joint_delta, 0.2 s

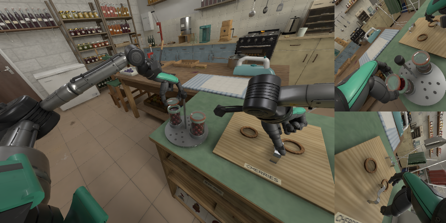R joints 128 19 -110 104 -110 99 -102, 531 -83 79, -7 -50 -86, 99 -13 -1, 69, tips 15 4 124, 24 89 125, 6 89 125, -10 40 66, -21 39 60. L joints 109 78 -77 112 91 -69 10, 533 284 140, -1 1 -100, -90 43 1, 49, tips 17 -15 124, 24 -79 125, 6 -79 126, -10 -42 56, -22 -42 51. Torso joints 148. Base. Camera 191 51 381, 64 50 -58, 53 -84 -14

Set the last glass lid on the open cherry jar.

R500500500499500500500499t500500500i500500500m500501500r500499499l500500500 L487511495531485515520485t501482497i499509499m500508499r499500501l501500500
